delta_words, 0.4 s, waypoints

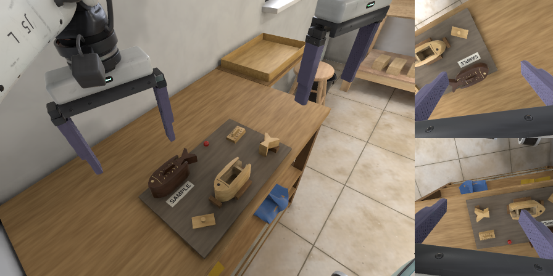R 225 263 401, 0 100 0, -86 0 -51, 128. L -154 291 277, 0 100 1, -86 0 -51, 128. Base. Camera 576, -5 70 71, 100 7 0

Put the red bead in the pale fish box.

R left 1 down 2 away 3 tipaway 0 L left 1 down 2 away 3 tipaway 0 B573498465
